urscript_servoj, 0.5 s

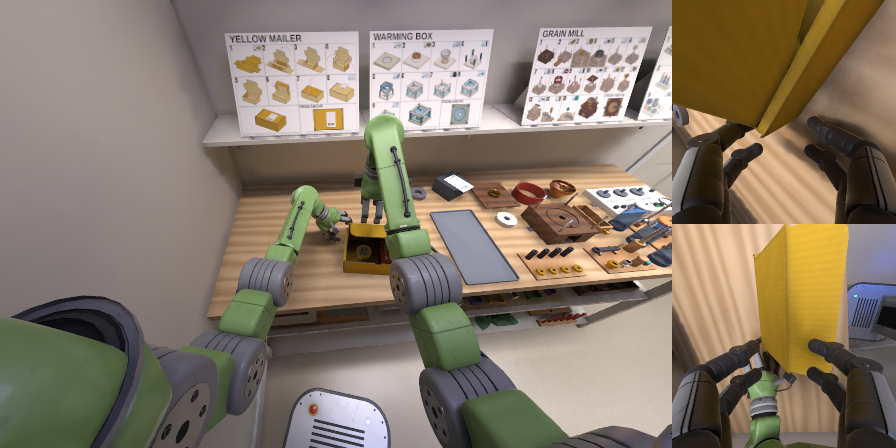R joints -21 32 59 33 71 -162 -93, 604 -1 262, 10 1 -99, -99 -10 -10, 53, tips 18 -34 147, 18 35 146, -18 35 147, -18 -35 146. L joints 1 22 46 23 55 -89 -31, 689 91 48, 28 -46 -85, -52 67 -53, 50, tips 18 33 147, 18 -33 147, -18 -33 147, -18 33 147. Torso joints 755. Base. Head 10 48. Camera 112 15 740, 66 12 -75, 18 -98 0
servoj([-0.3724, 0.5572, 1.0218, 0.5754, 1.2313, -2.8263, -1.6265]) # right
rq_move(147) # right
set_thumb([0.018, -0.034, 0.147]) # right
set_index([0.018, 0.035, 0.146]) # right
set_middle([-0.018, 0.035, 0.147]) # right
set_ring([-0.018, -0.035, 0.146]) # right
servoj([0.0142, 0.3754, 0.8079, 0.4041, 0.9543, -1.5588, -0.5425]) # left
rq_move(153) # left
set_thumb([0.018, 0.033, 0.147]) # left
set_index([0.018, -0.033, 0.147]) # left
set_middle([-0.018, -0.033, 0.147]) # left
set_ring([-0.018, 0.033, 0.147]) # left
set_torso([0.755])
set_base([0.000, 0.000, 0.0000])
set_head([0.1762, 0.8386])

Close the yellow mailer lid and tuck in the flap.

servoj([-0.3961, 0.2966, 1.1455, 0.7410, 1.0573, -2.6678, -1.7444]) # right
set_ring([-0.018, -0.036, 0.147]) # right
servoj([0.0142, 0.3708, 0.8292, 0.3896, 0.9549, -1.5612, -0.5405]) # left
rq_move(154) # left
set_torso([0.751])
set_base([0.000, 0.000, 0.0002])
